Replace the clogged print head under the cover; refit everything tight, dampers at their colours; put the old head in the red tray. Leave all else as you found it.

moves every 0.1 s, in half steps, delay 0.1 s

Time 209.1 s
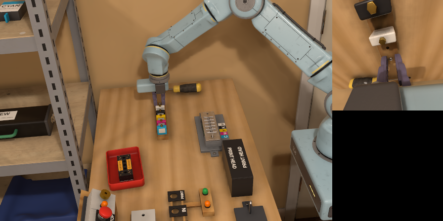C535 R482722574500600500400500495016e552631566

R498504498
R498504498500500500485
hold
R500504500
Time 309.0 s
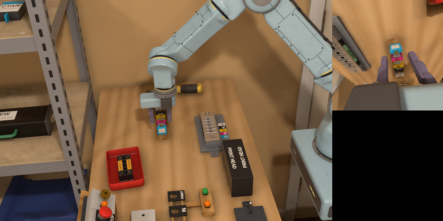C535 R488710532500600500400500495043e555613538

hold
R500526500
R500550502
R494552500
R492534501
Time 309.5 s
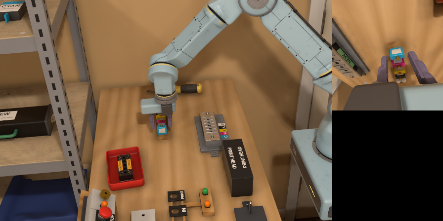C535 R487718533501600500400501495043e551617538

R494516500
R498506500
hold
R500500500500500500460
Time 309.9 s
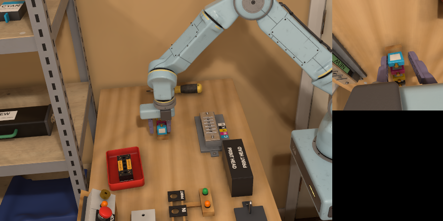C535 R487720533500600500400500495043e550618539

R500500500500500500460
R500500500500500500460
R500500500500500500466
hold
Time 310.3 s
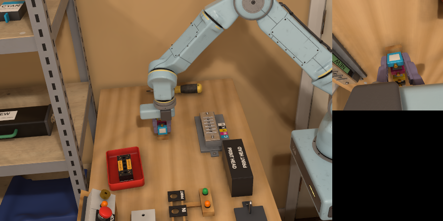C535 R487720533500600500400500495029e550618539

hold
hold
hold
R500484500
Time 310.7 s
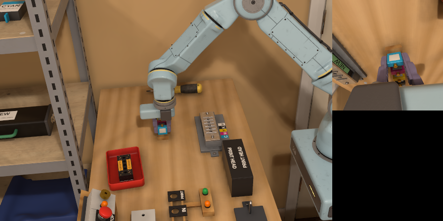C535 R487720533500600500400500495029e550618539

R500468500
R504450500
R512444497
R542458493
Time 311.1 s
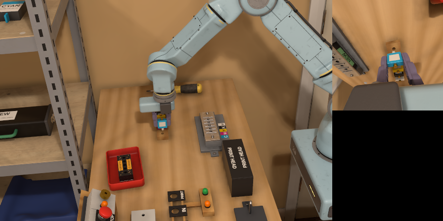C535 R488710532500600500400500495029e555613538

R571480488
R585492483
R589498482
R591500482
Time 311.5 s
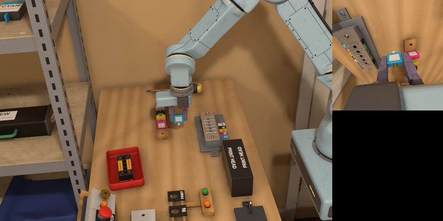C535 R505708529500600500400500495029e567604535

R589500484
R581500485
R567502488
R542508491
